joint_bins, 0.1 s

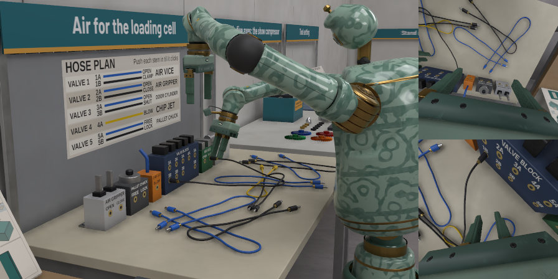R joints 104 31 -104 86 -102 68 -24, 595 -102 118, 18 31 -93, 85 -52 0, 28. L joints 133 37 -99 84 161 -129 94, 517 218 360, 0 0 -100, 0 100 0, 110. Torso joints 274. Base. Camera -88 1547 532, 39 -90 -20, -92 -40 0

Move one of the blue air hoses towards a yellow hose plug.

131 128 124 119 135 140 90 66 128 128 128 128 128 128 128 255 128 128 128 128
